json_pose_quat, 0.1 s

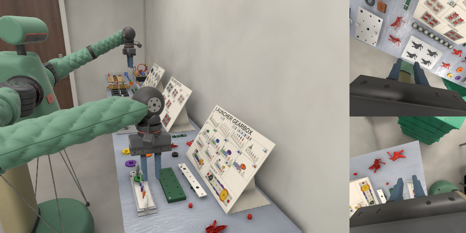R 545 -734 221, 0 -17 -99, -100 -3 0, 25. L 595 327 361, 0 -1 -100, 26 -97 1, 32. Base. Camera 452 -1259 613, 27 89 -37, 96 -28 3
{"right": {"position": [0.545, -0.734, 0.221], "rotation": [0.060, 0.715, -0.694, 0.059], "gripper": 0.025}, "left": {"position": [0.595, 0.327, 0.361], "rotation": [0.004, 0.991, 0.132, 0.001], "gripper": 0.032}, "base": [0.000, 0.000, 0.000]}

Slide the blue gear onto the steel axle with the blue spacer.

{"right": {"position": [0.546, -0.746, 0.222], "rotation": [0.062, 0.715, -0.693, 0.062]}, "left": {"position": [0.588, 0.383, 0.365], "rotation": [0.001, 0.990, 0.144, -0.001]}}
